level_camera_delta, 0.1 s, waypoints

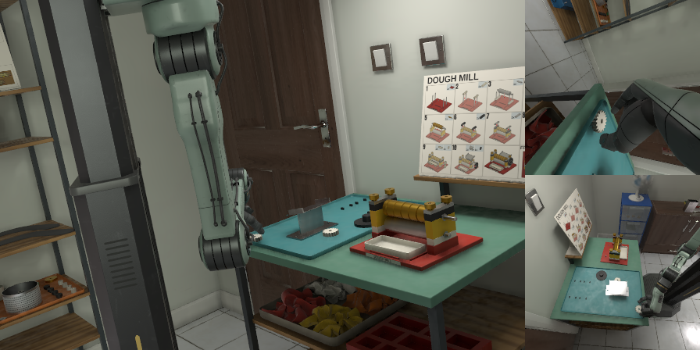R -113 495 1678, 46 79 41, -65 -2 76, 32, tips 19 21 149, 20 91 150, 8 53 89, -13 48 80. Base. Camera 1300, -3 20 98, 99 16 0

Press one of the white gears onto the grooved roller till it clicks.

R501524502500500500496t500503500i500497500m500500500r500500500 B500500500
